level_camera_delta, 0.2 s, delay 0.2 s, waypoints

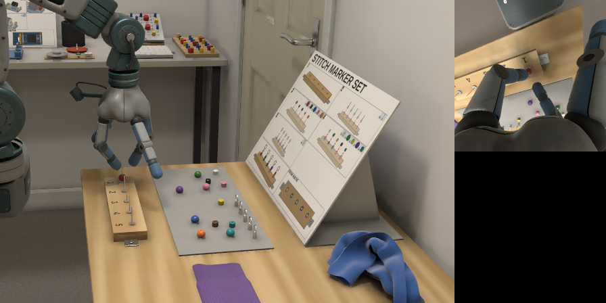R -190 514 1344, 0 100 0, 78 -1 62, 19, tips 0 -19 157, 120 0 141, 0 19 157, -120 0 141. Base. Camera 580, 1 34 94, 100 -4 0

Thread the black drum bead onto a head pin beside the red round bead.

R533483508500500500501t500499500i502500498m500501500r498500498 B500500500
